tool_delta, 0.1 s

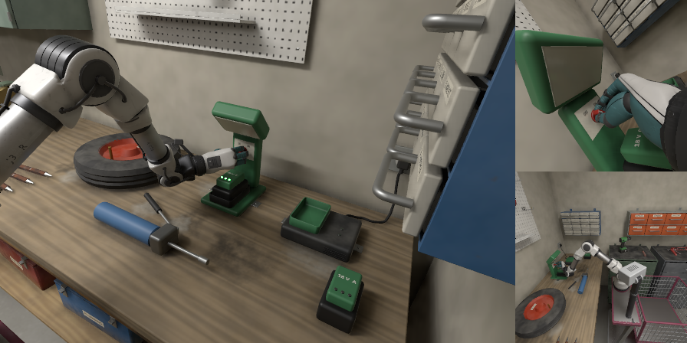R -33 384 867, 52 16 84, 82 -37 -44, 4, tips 12 38 124, 22 54 125, 5 59 125, -12 52 122. Camera 549, 3 47 88, 100 -7 0

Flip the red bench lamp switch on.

R499501500503499518496t510538478i497479490m500486494r500500500
